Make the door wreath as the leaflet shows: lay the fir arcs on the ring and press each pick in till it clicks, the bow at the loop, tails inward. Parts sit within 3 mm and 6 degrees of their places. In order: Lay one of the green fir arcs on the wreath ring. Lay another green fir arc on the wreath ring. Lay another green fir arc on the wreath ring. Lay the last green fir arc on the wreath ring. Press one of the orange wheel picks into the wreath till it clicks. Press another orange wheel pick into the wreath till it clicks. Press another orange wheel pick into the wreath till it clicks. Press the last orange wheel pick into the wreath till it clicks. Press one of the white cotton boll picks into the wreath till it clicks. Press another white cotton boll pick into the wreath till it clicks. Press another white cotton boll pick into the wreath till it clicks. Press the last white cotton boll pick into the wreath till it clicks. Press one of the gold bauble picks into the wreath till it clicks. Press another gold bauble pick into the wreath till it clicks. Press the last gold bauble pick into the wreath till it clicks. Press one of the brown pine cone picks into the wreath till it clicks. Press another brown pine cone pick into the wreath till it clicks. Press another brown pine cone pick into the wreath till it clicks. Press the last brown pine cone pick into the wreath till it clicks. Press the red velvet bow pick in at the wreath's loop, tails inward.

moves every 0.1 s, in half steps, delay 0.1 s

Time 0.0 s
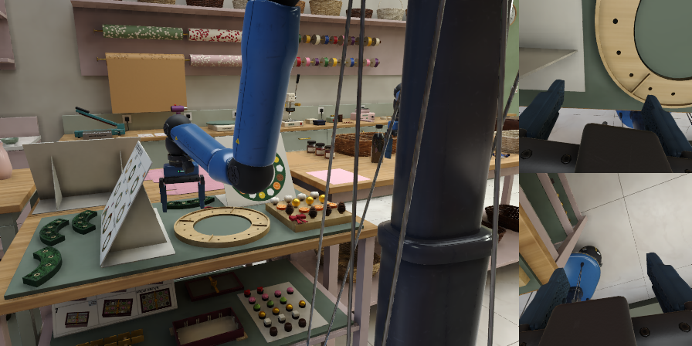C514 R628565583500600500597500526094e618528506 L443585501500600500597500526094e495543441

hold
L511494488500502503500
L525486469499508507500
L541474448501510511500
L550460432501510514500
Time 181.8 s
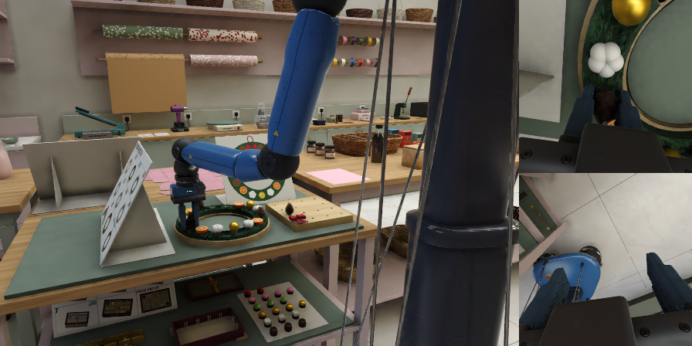C514 R676565582500600500600500509094e653528509 L445602510500600500591500541028e511541464

hold
hold
hold
hold
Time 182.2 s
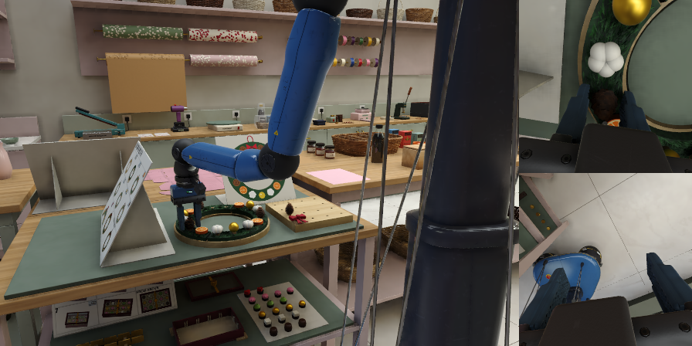C514 R676565582500600500600500509094e653528509 L445603510500600500591500542037e510541464

L501498498
L501482498
L501466498
L500450500
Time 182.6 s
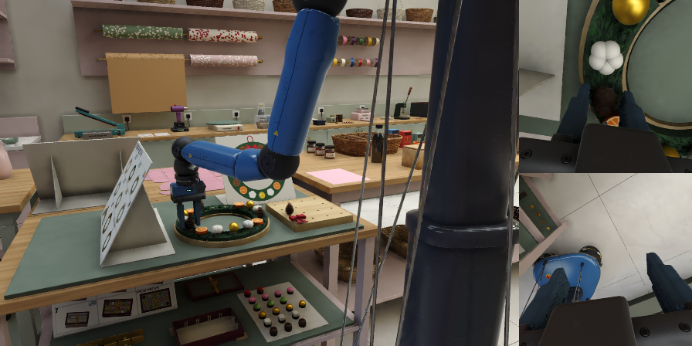C514 R676565582500600500600500509094e653528509 L445599510500600500591500542037e511541464

L506444501
L534454514500494500500
L564470526500490500500
L585490534500488500500
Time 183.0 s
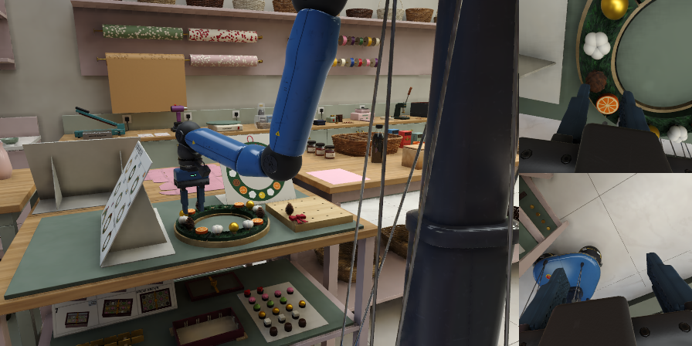C514 R676565582500600500600500509094e653528509 L450590512499600500590500544037e512542463

L596504538501486498500
L600508540499486497500
L600508540498488499500
L600508540500488500500
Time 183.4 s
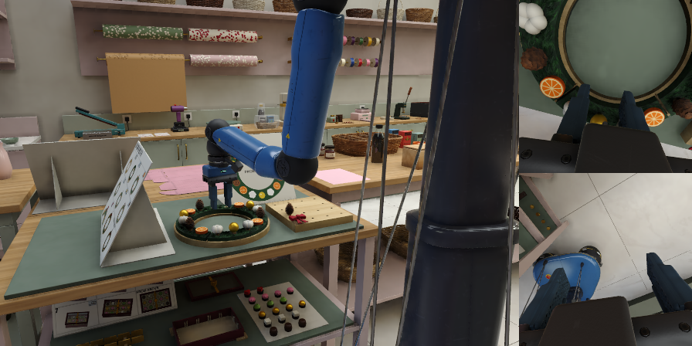C514 R676565582500600500600500509094e653528509 L471590520500600500585501553037e521543460

L600506540501488498500
L600502540501486498500
L600500540501486498500
L600498540501488498500
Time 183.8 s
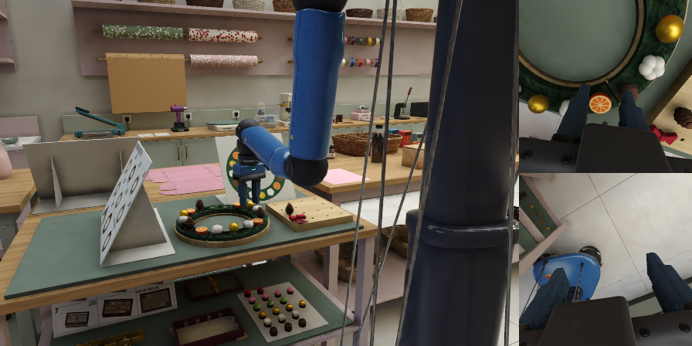C514 R676565582500600500600500509094e653528509 L493591529499600500579501561037e526544458

L601496541501488498500
L600496540501486498500
L593500539501486498500
L571510530501490498500
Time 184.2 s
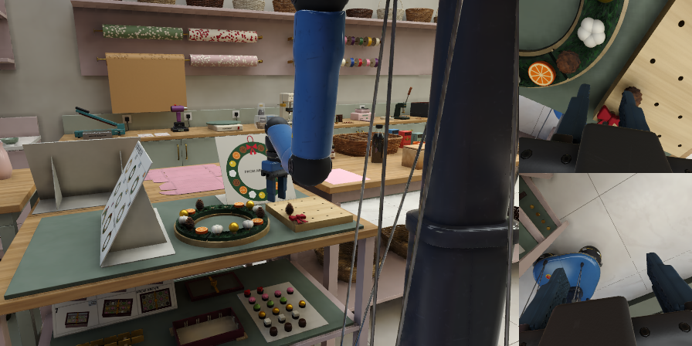C514 R676565582500600500600500509094e653528509 L514590538499600500573501569037e528544460

L547520519
L521516508501498498500
hold
L500500500
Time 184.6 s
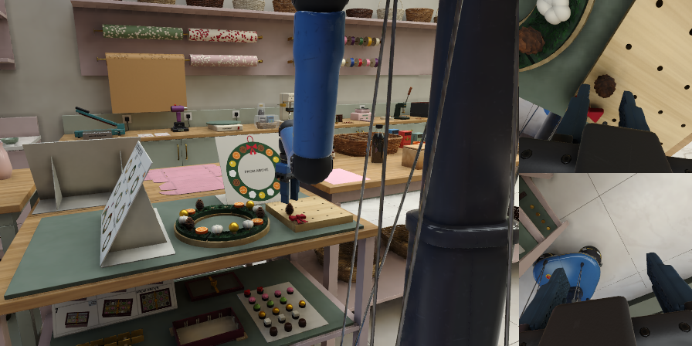C514 R676565582500600500600500509094e653528509 L523593542499600500570500571037e529544462

hold
L500502500
L500516500
L500534500
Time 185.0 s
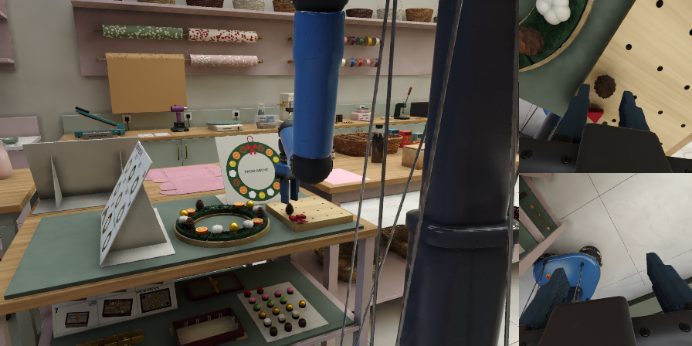C514 R676565582500600500600500509094e653528509 L523594542500600501570500571037e529544462

L500540500498500499500
L500536500
L500526500
L499514497
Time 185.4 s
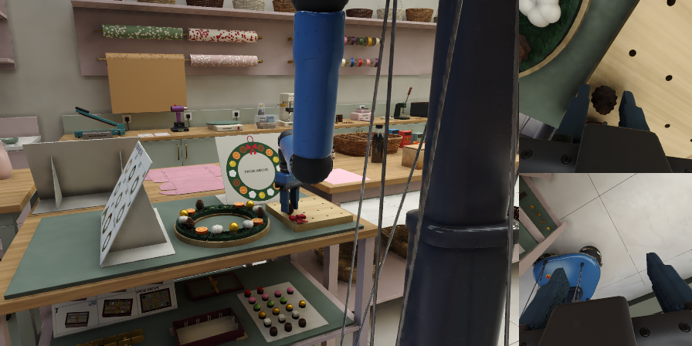C514 R676565582500600500600500509094e653528509 L523602542500600500570500571037e529544462

hold
L500500500
L500500500500500500463
L500500500
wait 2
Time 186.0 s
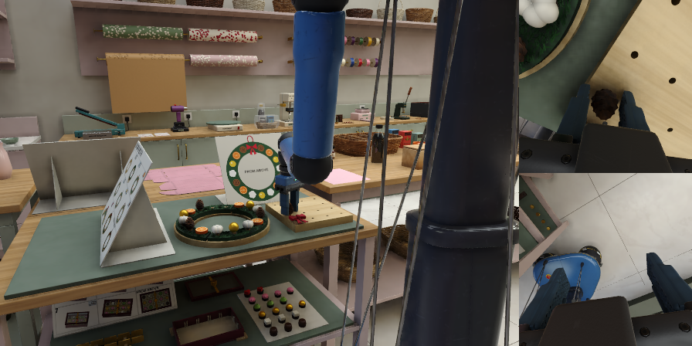C514 R676565582500600500600500509094e653528509 L523603542500600500570500571037e529544462

hold
hold
L500496500
L500484500
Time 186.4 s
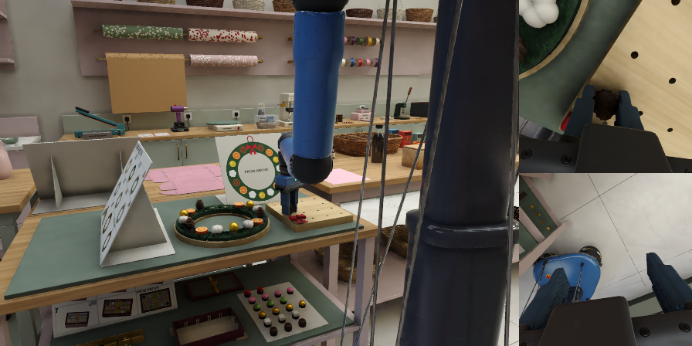C514 R676565582500600500600500509094e653528509 L523603542500600500570500571028e529544462

L500468500
L500454500
L494446501
L470444510
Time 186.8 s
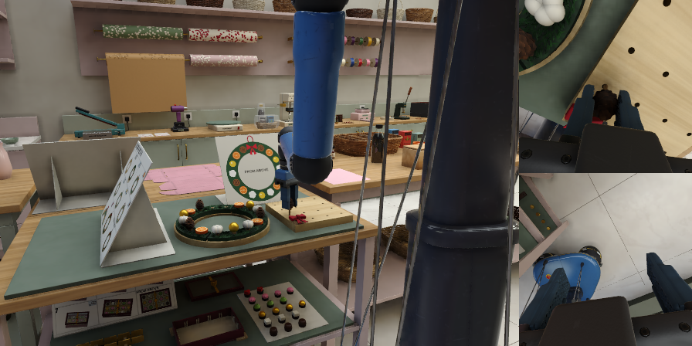C514 R676565582500600500600500509094e653528509 L523597542500600500570500571028e529544462

L441450523
L418466534500502500500
L403486539
L398494540
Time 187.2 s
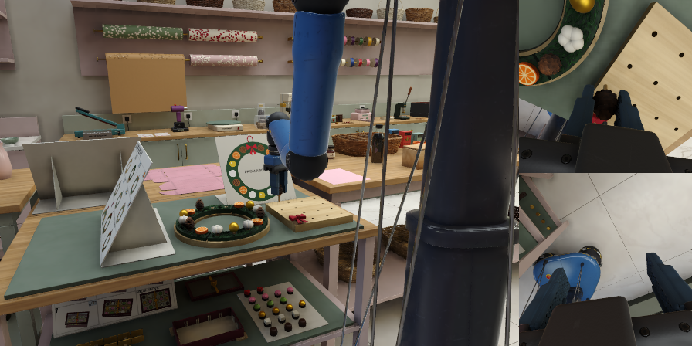C514 R676565582500600500600500509094e653528509 L512586546501600500571500571028e526542469

L397496542
L397496542
L398496540
L398502540
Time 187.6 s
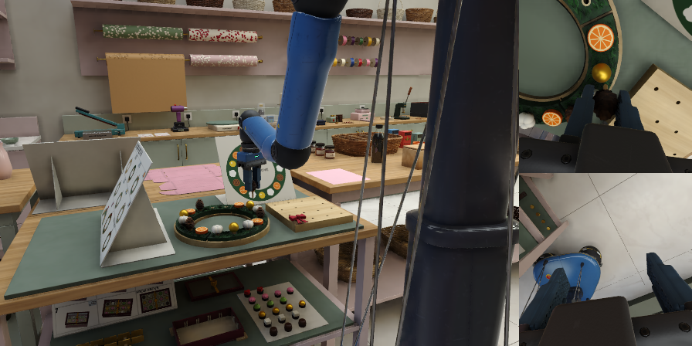C514 R676565582500600500600500509094e653528509 L489586555501600500571500570028e518538482

L404510537502502501500
L431522528
L460530515
L484522507
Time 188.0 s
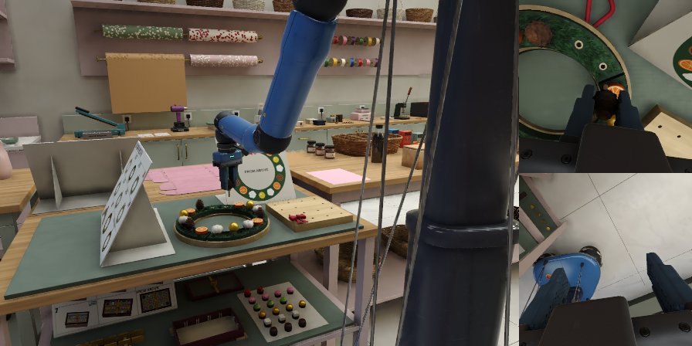C514 R676565582500600500600500509094e653528509 L469588563501600500572499570028e507530493

hold
hold
hold
L500500500
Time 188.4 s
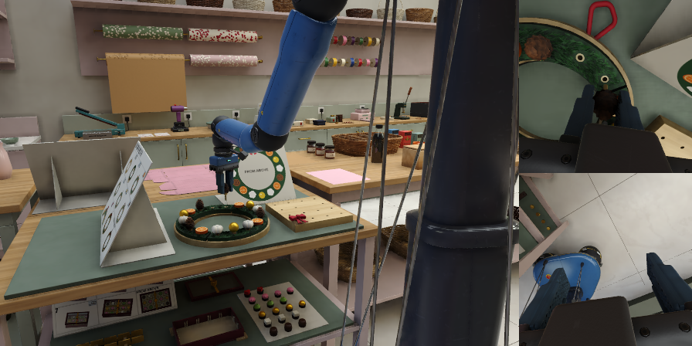C514 R676565582500600500600500509094e653528509 L467591564500600500572499570028e506529494

hold
L498508499
L500520496499500502500
L502530497
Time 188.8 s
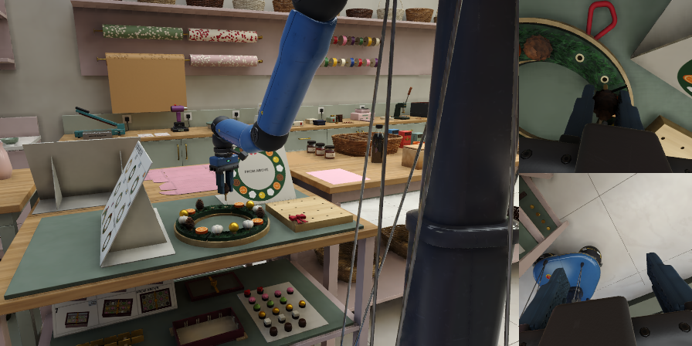C514 R676565582500600500600500509094e653528509 L467592564501600500572499570028e506529494

L503536499
L500536500
L498534499
L498532499
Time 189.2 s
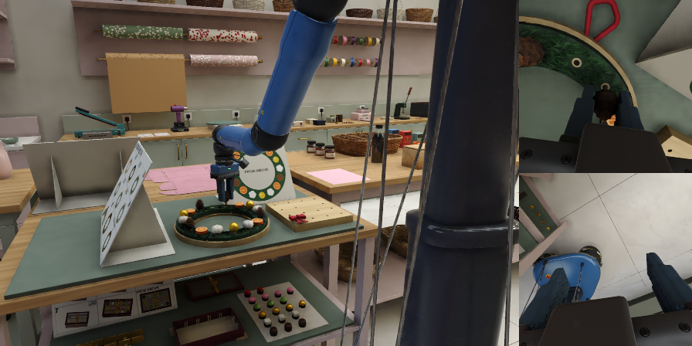C514 R676565582500600500600500509094e653528509 L467599563500600500572500570028e506529494

L500526500
L500522500
hold
L500512500
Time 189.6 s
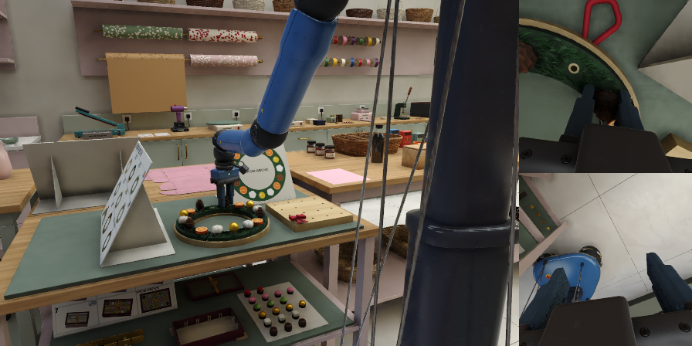C514 R677565582500600500600500509094e653528509 L467603563499600500572500570028e505528495

L501496498
L501488498
L500486500
hold
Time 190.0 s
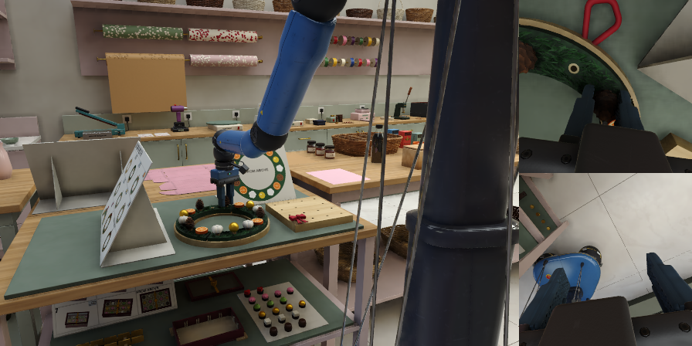C514 R676565583500600500600500509094e653528509 L467603563500600500572500570028e506529494

hold
hold
hold
L500498500
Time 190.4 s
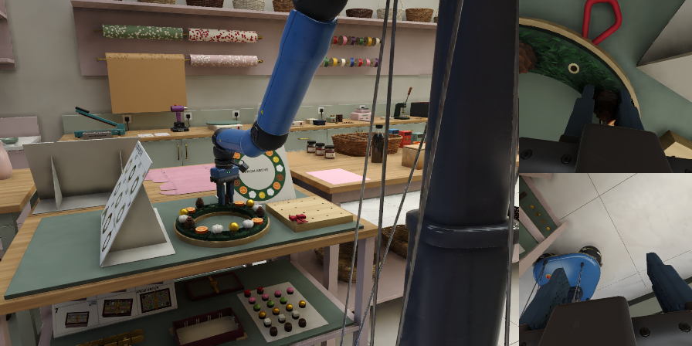C514 R676565582500600500600500509094e653528509 L467601563500600500572500570028e506529494

L500500500
L500504500
L501506498500500500510
L501502498500500500509
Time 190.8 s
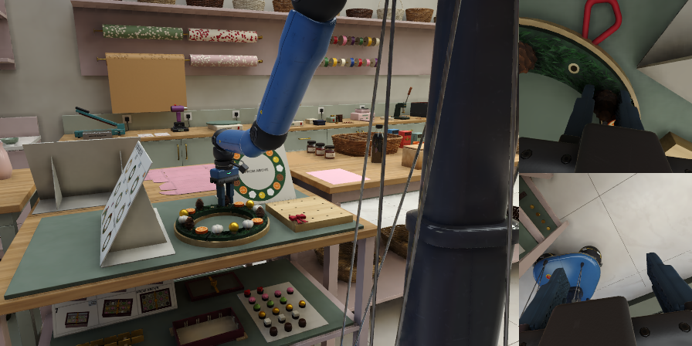C514 R676565583500600500600500509094e653528509 L467602563500600500572500570028e505529495

hold
hold
hold
hold
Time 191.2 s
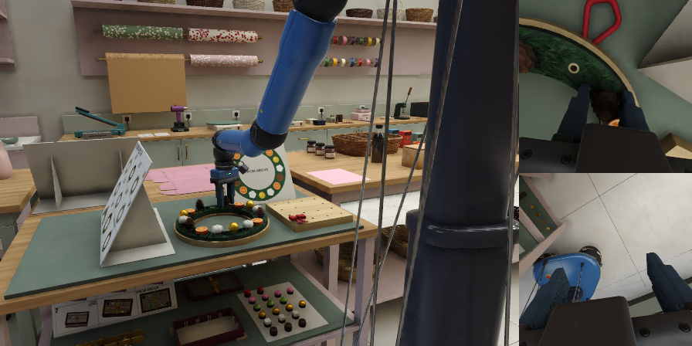C514 R676565582500600500600500509094e653528509 L467603563500600500572500570037e505528495

L501490498
L500474500
L500458500
L500446500
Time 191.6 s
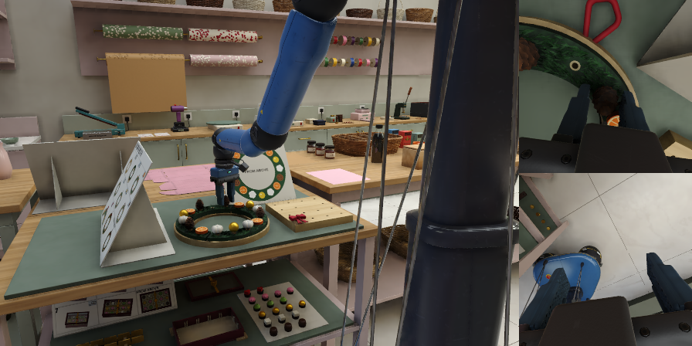C514 R676565582500600500600500509094e653528509 L467599563500600500572500570037e506529494

L510444495500492500500
L526452485500478500500
L545470473500468500500
L560486464500462500500
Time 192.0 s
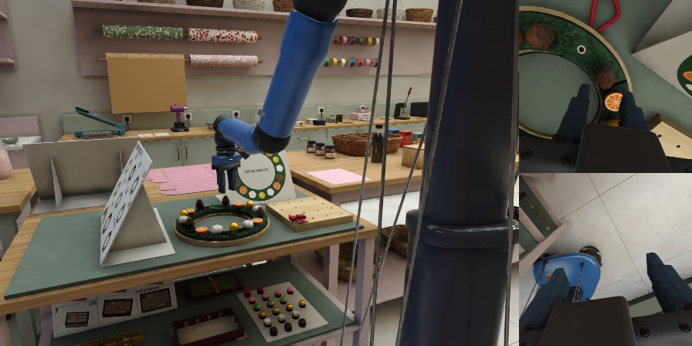C514 R676565582500600500600500509094e653528509 L470589562500600500566500575037e508531491

L570500459498462499500
L573506458498462499500
L574508456500462500500
L574510456500462500500
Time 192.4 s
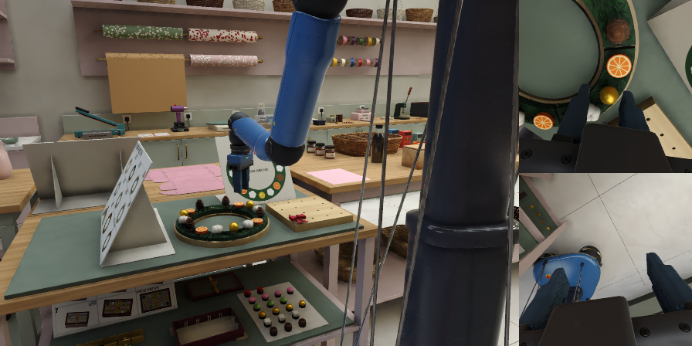C514 R676565582500600500600500509094e653528509 L486588553500600500539500592037e519539478

L573510458498462499500
L572508460498462499500
L570508459500462500500
L569508460500462500500
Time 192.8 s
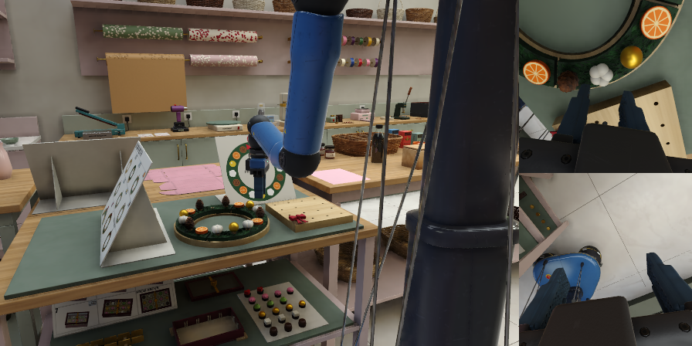C514 R676565582500600500600500509094e653528509 L500589545499600499514501599037e524542469

L569508460501462498500
L569510460501462498500
L566512461498462499500
L564514462498462499500
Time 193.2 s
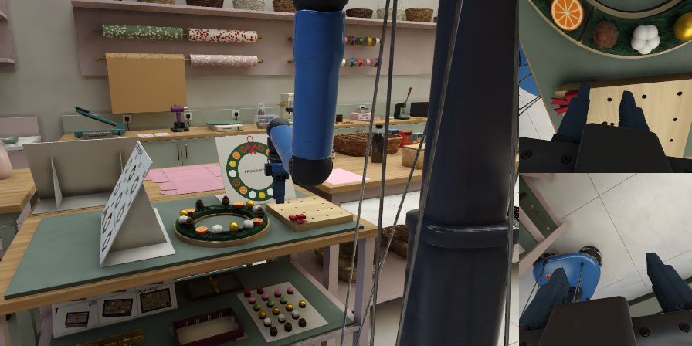C514 R676565582500600500600500509094e653528509 L516591536499600500485500599037e529544458

L555522468501468498500
L539530479501478498500
L522526488500488500500
hold
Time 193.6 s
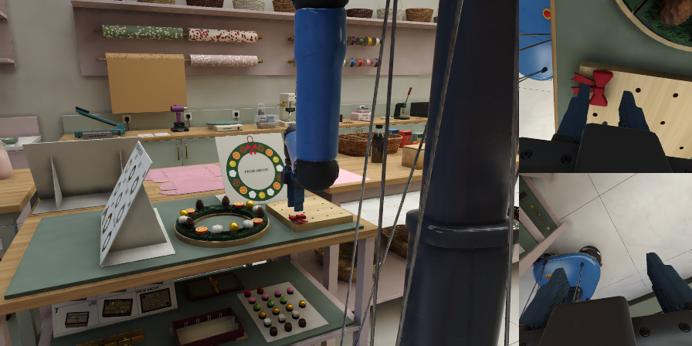C514 R676565582500600500600500509094e653528509 L527596529500600500463500593037e530544450

L500502500
hold
L500500500
L500508500
